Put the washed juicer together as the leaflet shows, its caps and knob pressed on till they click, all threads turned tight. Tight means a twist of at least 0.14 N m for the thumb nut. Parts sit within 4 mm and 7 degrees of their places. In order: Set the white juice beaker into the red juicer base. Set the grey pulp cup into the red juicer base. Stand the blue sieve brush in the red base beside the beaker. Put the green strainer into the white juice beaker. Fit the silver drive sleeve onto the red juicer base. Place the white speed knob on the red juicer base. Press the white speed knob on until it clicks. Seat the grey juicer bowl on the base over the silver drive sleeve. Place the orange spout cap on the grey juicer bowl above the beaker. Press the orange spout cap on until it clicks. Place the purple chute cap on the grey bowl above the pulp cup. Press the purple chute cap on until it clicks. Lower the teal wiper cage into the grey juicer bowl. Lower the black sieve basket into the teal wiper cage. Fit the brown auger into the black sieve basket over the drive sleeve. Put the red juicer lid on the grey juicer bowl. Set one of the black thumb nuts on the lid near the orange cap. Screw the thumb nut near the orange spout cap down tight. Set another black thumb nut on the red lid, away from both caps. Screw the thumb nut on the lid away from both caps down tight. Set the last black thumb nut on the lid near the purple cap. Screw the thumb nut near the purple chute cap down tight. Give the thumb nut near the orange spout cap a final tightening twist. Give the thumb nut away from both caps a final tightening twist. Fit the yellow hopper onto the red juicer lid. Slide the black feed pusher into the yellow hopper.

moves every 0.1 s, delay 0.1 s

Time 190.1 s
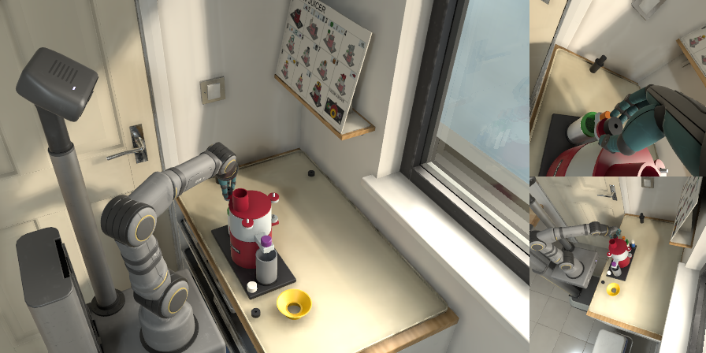C538 R474735532499600499516501599027t513519604i518559605m503559605e435678441

R502499500501431500500
R502500499501431500500
R503500499500432500500
R502500499500432501500
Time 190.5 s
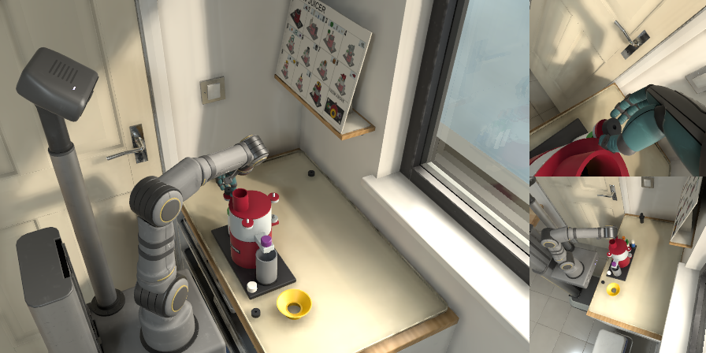C538 R474735532501600499429501570028t513519604i518560605m503560605e446678457

R502500499500432501500
R501500499500442501500
R501500499500465501500
hold
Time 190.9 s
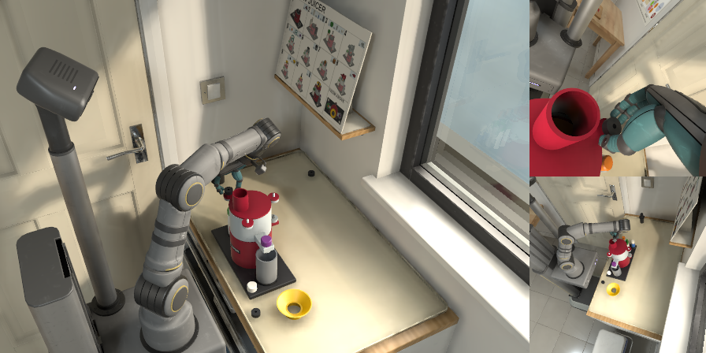C538 R475735532500600500400500495028t513519604i518560605m503560605e455684474

R501500498500497500500
hold
hold
R500499500500501500500t499505500i500495500m500496500
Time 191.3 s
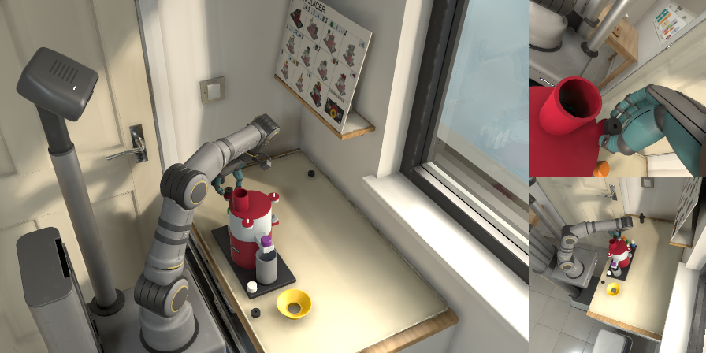C538 R475735532500600500402500483028t513519604i518560605m503560605e456685476

R500499500500504500500t499511500i500490500m500490500
R500499499500513500500t500503500i500499500m501500500
R500500499500525500500t501506499i499497499m500500499
R500500499500542500500t501512496i499495498m500500499
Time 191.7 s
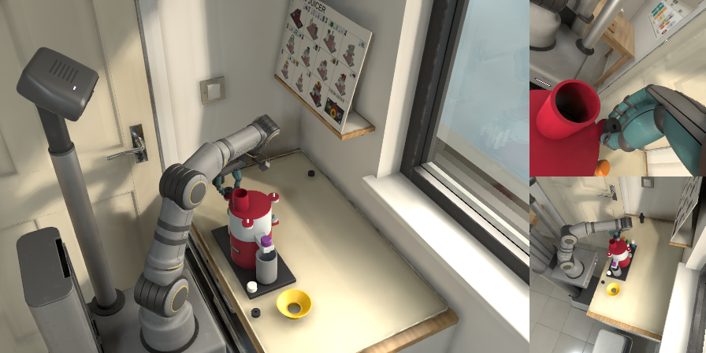C538 R475735532500600500401500488020t512522605i518555606m503555605e455685475

R499500499500555500500t502513496i499493498m500497499
R498499499500564500500t502514496i500491498m500496499
R498499500500566500500m500496499
R499499500500567500500
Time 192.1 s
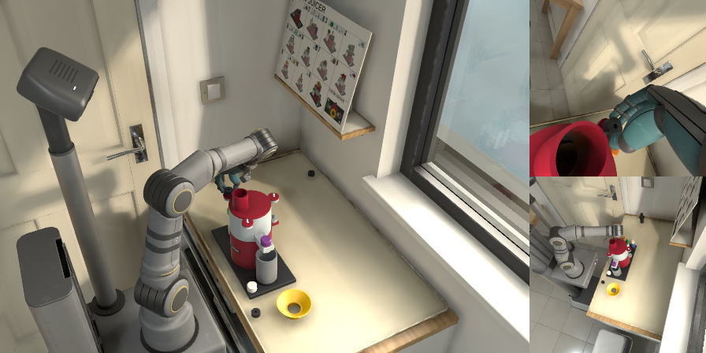C538 R474735532500600499417501556019t512524604i518555605m503556604e450680463

R499499501501567500500
R499499501501567499500
R500499501501566499500
R500499501500565499500
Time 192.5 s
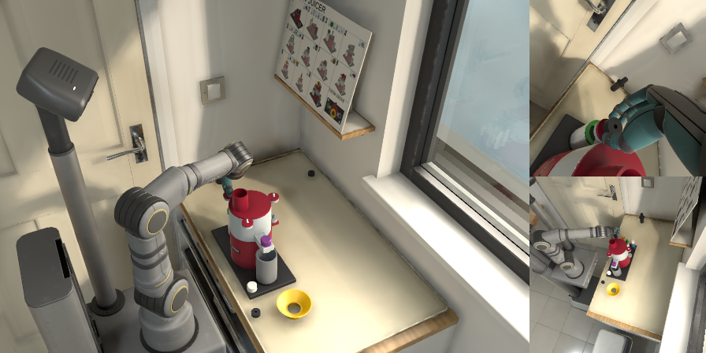C538 R474735532500600499486501599019t511524604i518555605m503556605e439677445

R500499501500565500500
R501499501500565499500
R501499501500566499500
R501500501500567499500t504512497e478503529
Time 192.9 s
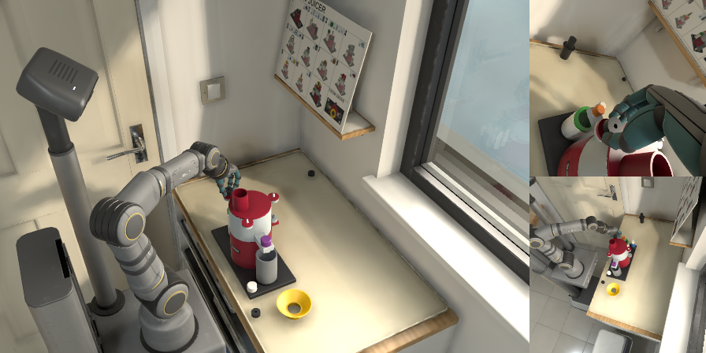C538 R474735533499600499562501579018t511524604i519555605m503556605e428679440

R502500500500566499500
R502499500500553499500
R502499500500538499500
R501499500500526499500
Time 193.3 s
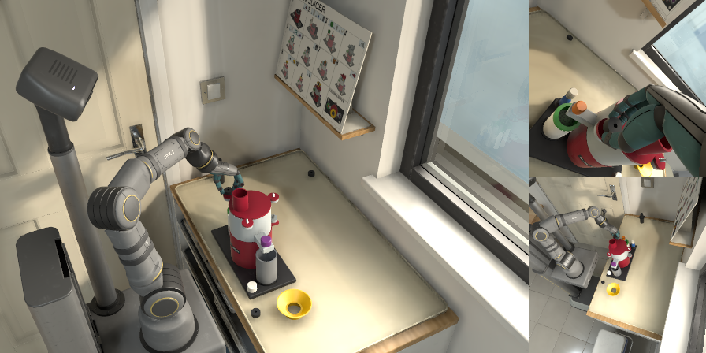C538 R474736533499600500599501517019t512524604i519555605m503556605e424679451

R501500500500522500500
R501500500499521500500
R501499499499521500500
R501499499500517500500e570503508
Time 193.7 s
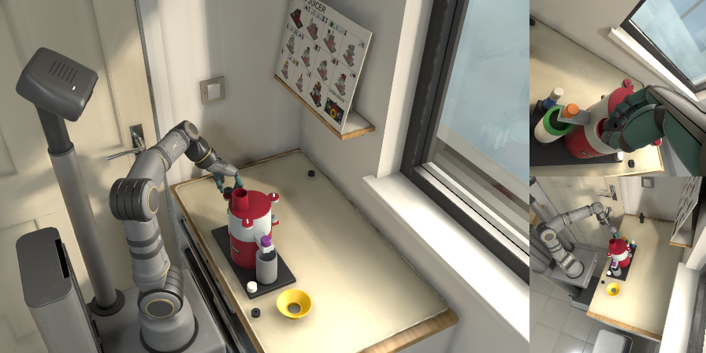C538 R474736533500600500600500492018t512524604i519555605m503556605e433678456

hold
hold
hold
hold
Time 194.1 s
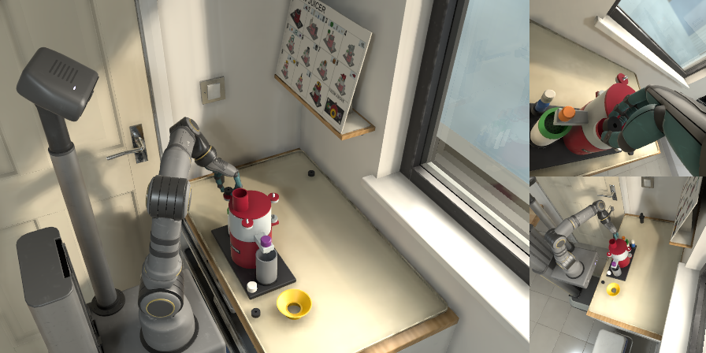C538 R474735533500600500597500477019t513524604i519556606m503556605e450679458

R501499500500499500500t502509498i499493498
R501499500500497500500t501503499i500498499m500499499e500500497
R501500500500489500500t500499500i500501500m500501500e503499490
R501500499500481501500t500499500i500501500m500502500
R501500499500466501500t500498500i500502500m500502500
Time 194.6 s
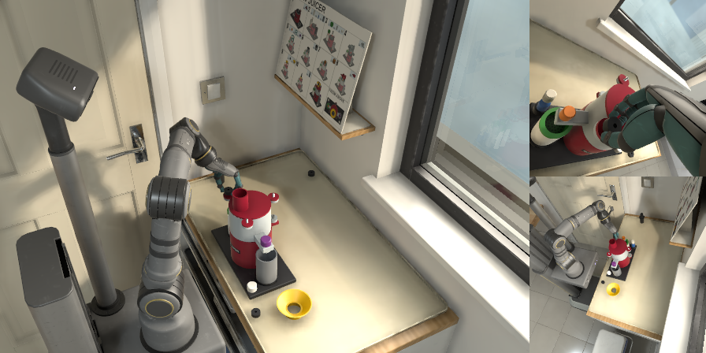C538 R474736533500600500598500482020t513524604i519557605m503556605e451679457

R501500499500451501500t500498500i500502500m500503500
R501498499501439500500t500497500i500503500m500503500
R500498499501434500500t500497500m500501500
R500498499501432500500
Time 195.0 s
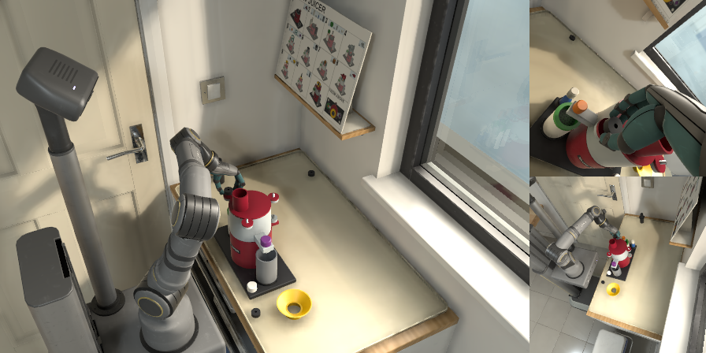C538 R474736533499600499594501535025t513521605i519559606m503559605e469684445

R500499499501432500500
R501499499501432500500i499500500e553565484
R501500499500432500500m500501501
R501501499499432500500
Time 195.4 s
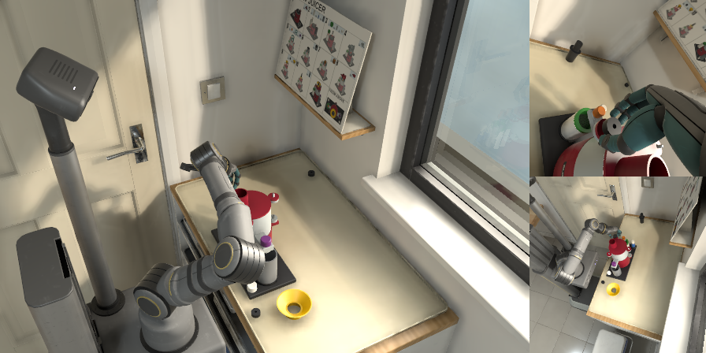C538 R474735533500600500536500593028t513519605i518561606m503559605e490703434

R501501499500432500500e531555530
R501501500500432500500
R501501500500431500500e515537552
R501500500500431500500
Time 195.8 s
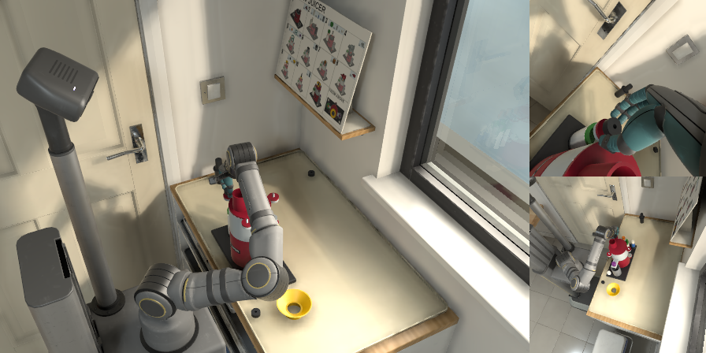C538 R474735532500600500455500589029t513519605i518560606m503560606e502724442

R501500499500431500500e497501553
R501500499500432500500e487475546
R501500499500432500500e479460542
R500498500500447500500e479465533
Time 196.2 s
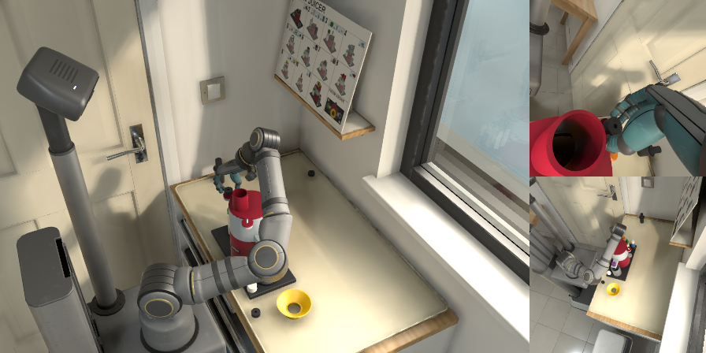C538 R474736532500600500403500524029t513519605i518560606m503560606e502727460

R500497500501470500500
hold
hold
R501500499
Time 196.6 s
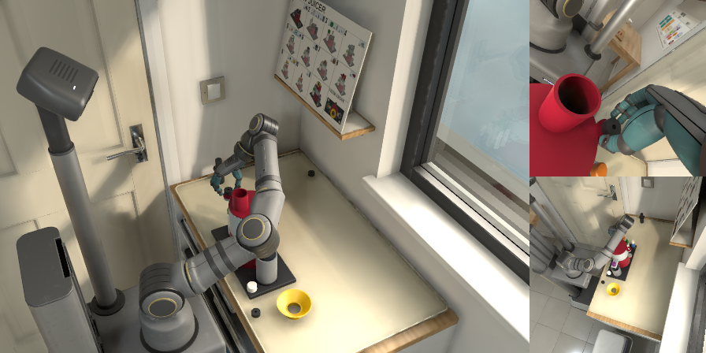C538 R474735532499600500403499478029t513519605i518560606m503560606e497718469

hold
hold
R501500500500501500500t499503500i500496500m501496500e499496498
R500499500500504500500t499509500i500490500m501490500e498492495
R500499499500513500500t500503499i500498499m500498499e499488485
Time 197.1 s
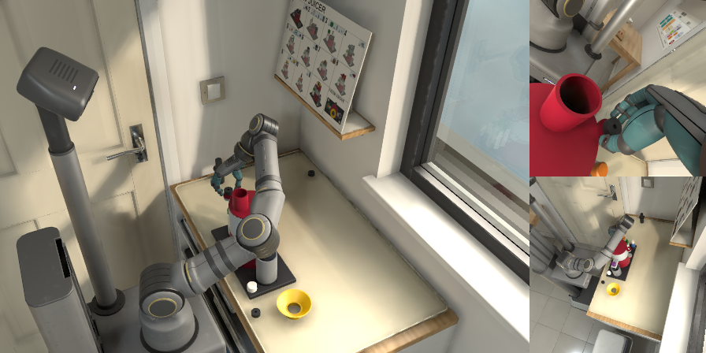C538 R475736532500600500402500478026t513520605i518559606m503559606e497718469

R500499499500524500500t501507499i500496499m500498499
R500500499500540500500t502512496i500494497m500499498
R499499499500552500500t502512497m500497499
R498499499500559500500t502512497i499493498
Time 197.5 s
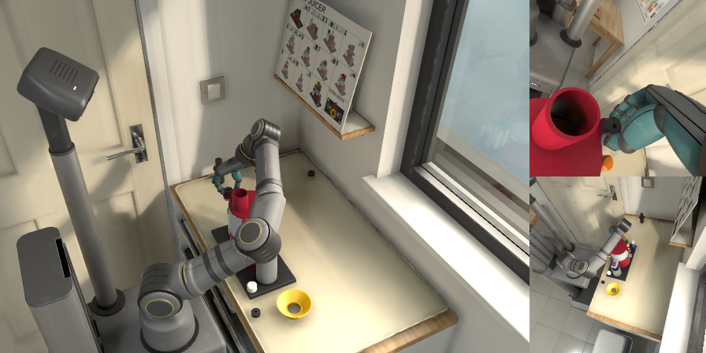C538 R474736533500600500401500512020t512523604i518556605m503556605e497713461

R498499499501561500500t502512497i499493498m500497499e483474440
R498499500501562500500
R498499500501562500500t503513496
R499499501501562501500
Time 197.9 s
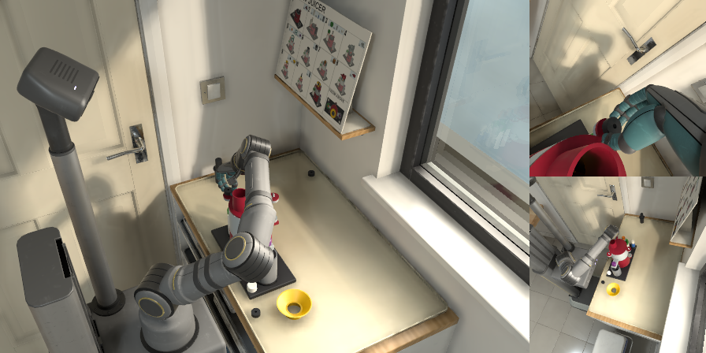C538 R474736532501600500436501577020t511523604i518555605m503555605e492704440

R499498501501562501500e440458473
R499498501501563500500
R499499501500559500500
R499500501500541500500
